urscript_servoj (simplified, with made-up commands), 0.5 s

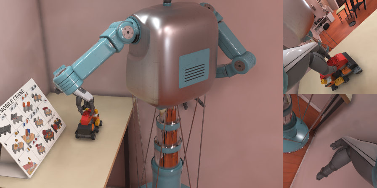R joints -50 14 -4 122 -2 -52 -10, 93 -275 -12, -28 -30 -91, 87 33 -38, 96, tips 15 -12 123, 21 106 124, 4 106 125. L joints -13 63 -10 111 -91 92 64, 192 360 117, -1 0 -100, 72 70 -1, 14, tips 15 -28 124, 15 -68 125, 6 -44 63. Torso joints 436. Base. Camera -1194 1030 982, 72 -52 -45, -59 -81 -1
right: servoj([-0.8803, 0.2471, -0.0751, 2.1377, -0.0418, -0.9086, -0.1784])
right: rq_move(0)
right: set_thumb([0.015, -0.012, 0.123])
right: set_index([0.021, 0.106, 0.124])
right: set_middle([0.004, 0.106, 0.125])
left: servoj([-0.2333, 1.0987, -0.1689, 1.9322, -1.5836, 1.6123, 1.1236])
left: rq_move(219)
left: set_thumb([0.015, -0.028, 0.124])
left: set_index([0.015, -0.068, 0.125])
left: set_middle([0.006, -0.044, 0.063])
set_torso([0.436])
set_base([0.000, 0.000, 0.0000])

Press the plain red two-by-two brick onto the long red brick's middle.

right: servoj([-0.8799, 0.2469, -0.0754, 2.1381, -0.0418, -0.9096, -0.1785])
left: servoj([-0.2225, 1.0873, -0.1827, 1.9188, -1.5953, 1.6110, 1.1172])
left: rq_move(255)
left: set_thumb([0.016, -0.045, 0.119])
left: set_index([0.017, -0.051, 0.120])
